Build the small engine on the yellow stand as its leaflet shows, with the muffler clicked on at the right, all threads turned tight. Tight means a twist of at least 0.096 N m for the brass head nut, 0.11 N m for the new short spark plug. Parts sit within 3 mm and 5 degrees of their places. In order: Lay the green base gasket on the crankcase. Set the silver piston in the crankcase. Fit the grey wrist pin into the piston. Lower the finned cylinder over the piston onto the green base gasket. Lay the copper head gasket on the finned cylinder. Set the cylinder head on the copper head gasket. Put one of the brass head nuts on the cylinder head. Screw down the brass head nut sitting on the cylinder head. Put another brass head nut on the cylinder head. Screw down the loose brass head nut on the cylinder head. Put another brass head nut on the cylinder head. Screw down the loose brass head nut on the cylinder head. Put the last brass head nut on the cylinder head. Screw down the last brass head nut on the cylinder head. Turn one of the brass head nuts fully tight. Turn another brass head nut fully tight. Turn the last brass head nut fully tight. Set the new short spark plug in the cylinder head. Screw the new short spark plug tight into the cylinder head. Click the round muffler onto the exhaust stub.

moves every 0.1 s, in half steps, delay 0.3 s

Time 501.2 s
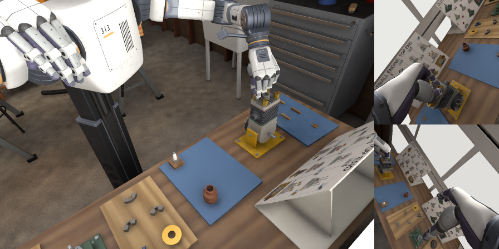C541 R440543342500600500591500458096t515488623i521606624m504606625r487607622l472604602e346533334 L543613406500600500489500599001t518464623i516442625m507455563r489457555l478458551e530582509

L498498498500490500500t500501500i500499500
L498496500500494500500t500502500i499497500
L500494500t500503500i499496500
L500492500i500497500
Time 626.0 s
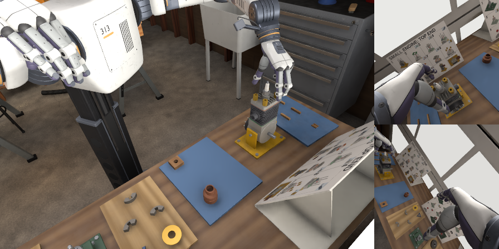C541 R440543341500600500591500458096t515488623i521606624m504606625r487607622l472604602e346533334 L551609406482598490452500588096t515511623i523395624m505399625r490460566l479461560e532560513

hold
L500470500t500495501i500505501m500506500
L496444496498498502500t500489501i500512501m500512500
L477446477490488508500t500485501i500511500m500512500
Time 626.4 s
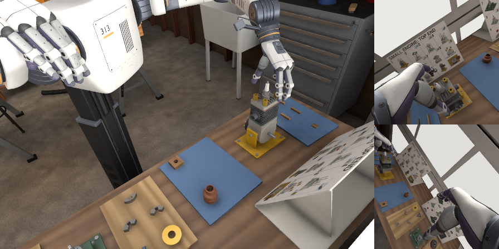C541 R440543341500600500591500458096t515488623i521606624m504606625r487607622l472604602e346533334 L551609406482598490452500588096t515512623i524395625m506394625r490460566l479461560e532560513

L453472457482476514500t500487500i500507499m500512500
L436498440476468517500t500489500i500508499m500511500e504504482
L430514432473464521500t500494500i500504500m500505500e505514476
L426526430471462521500i500505500m500504500
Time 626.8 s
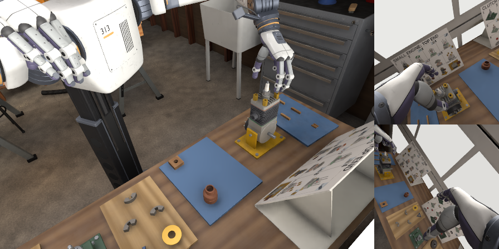C541 R440543342500600500591500458096t515488623i521606624m504606625r487607622l472604602e346533334 L545599400478595479442504581071t515495624i524408625m506409625r490460566l479461560e532558513

L426534432471462521500t500496500i500501500
L428536434471464521500t500488499i500505500m500506499r500500498l500500498
L432552438471466519500t500496500i500502500m500502500r500500499l500500499
L438564440474468517500t500504500m501500500r500500501l500500501
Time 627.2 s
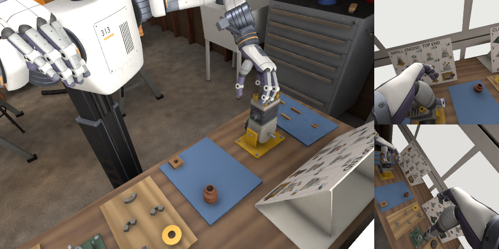C541 R440543341500600500591500458096t515488623i521606624m504606625r487607622l472604602e346534334 L531604386474587458424508565061t515490624i524414625m506415625r490460566l479461560e533564506

L443572446476470515500r500500501l500500501
L449582453480474515500m500499500
L455590459482476514500e453610459
L461592463484478512500e445602463
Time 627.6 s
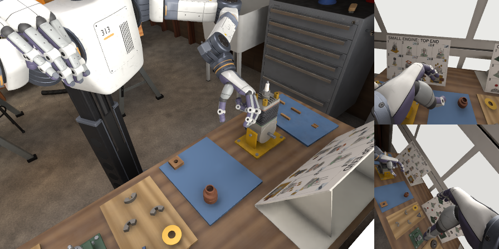C541 R440543341500600500591500458096t515488623i521606624m504606625r487607622l472604602e346534334 L517618372475572435410507543058t515490624i524416625m507416625r490460566l479461560e531585495

L459594463484480510500e439600466
L457596463484480510500e433598466
L461588463484480510500e429588468
L467574471488484508500e437570474
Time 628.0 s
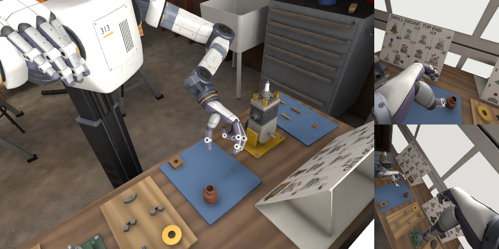C541 R440543342500600500591500458096t515488623i521606624m504606625r487607622l472604602e346533334 L508636364480562424404504528059t515490624i524416625m506416625r490460566l478461560e520607487

L475556479492488506500e450548481
L486530490496492504500
L496510496
hold
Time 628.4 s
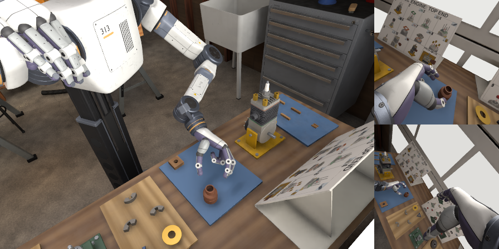C541 R440543341500600500591500458096t515488623i521606624m504606625r487607622l472604602e346533334 L502650358485555418402500518059t515490624i524416625m506416625r490460566l478461560e508622482

hold
hold
hold
L498512488t500496500i500501500m500501500
L497522476498500498500t500490500i500505500m500504500r500500498l500500498
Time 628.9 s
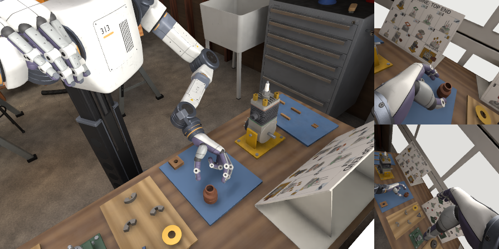C541 R440543341500600500591500458096t515488623i521606624m504606625r487607622l472604602e346533334 L502650358486555418401500517059t515490624i524416625m506416625r490460566l478461560e506623481

L495530470t500495500i500502500m500502500r500499500l501500500
L497528472t500502500r500500501
L497526476m500499500r500500501l500500501
L497522480e491502478
L498514488
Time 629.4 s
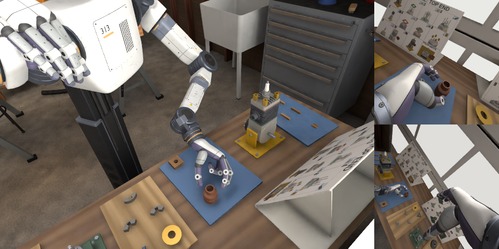C541 R440543341500600500591500458096t515488623i521606624m504606625r487607622l472604602e346533334 L501656352486554417401501517051t515485624i524419625m506419625r490460566l479461559e502625476

L500504494
hold
hold
Lt500494500i500505500m500505500
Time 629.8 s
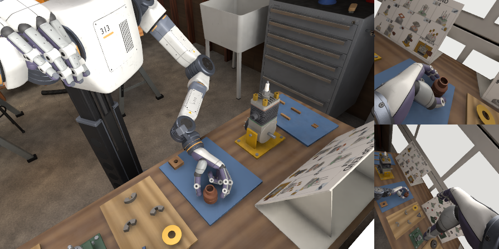C541 R440543341500600500591500458096t515488623i521606624m504606625r487607622l472604602e346533334 L501659349486554417401501517055t515488624i524418625m506418625r490460566l478461560e501625473

hold
Li500505500m500505500
Lt500496500i500505500m500505500
Lt500496500i500505500m500505500
Li500505500m500505500
